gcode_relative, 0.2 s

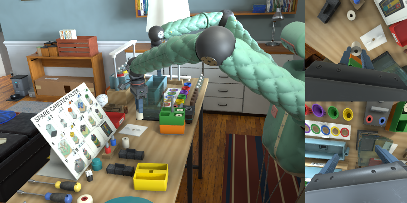R 640 -476 247, 0 0 -100, 0 100 0, 110. L 762 -163 162, 1 0 -100, 28 -96 0, 31. Base. Camera 755 1066 717, -4 -92 -39, -100 7 -5

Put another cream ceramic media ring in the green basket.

T1 G91 G1 X-0.4 Y-0.2 Z0.2
T2 G91 G1 X-42.3 Y-12.9 Z18.3 A0.0 B0.0 C0.0 S27.6
